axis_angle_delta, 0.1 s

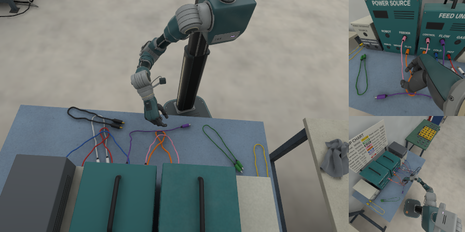R 357 -350 166, 25 54 -80, 91 -42 0, 15, tips 15 25 124, 15 68 125, 6 44 74, -10 40 66, -21 39 59. Base. Camera 819 -538 1108, -44 22 -87, 31 95 8

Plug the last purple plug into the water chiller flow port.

position: -0.5 1.4 -1.8; rotation: -0.01 -0.06 1.00 8.0; gripper: 0.2; thumb: 0.1 1.2 -0.2; index: 0.1 -1.0 -0.2; middle: 0.0 0.0 -0.3; ring: 0.0 0.0 -0.3; little: 0.0 0.0 -0.2
base: 0.0 0.0 0.0
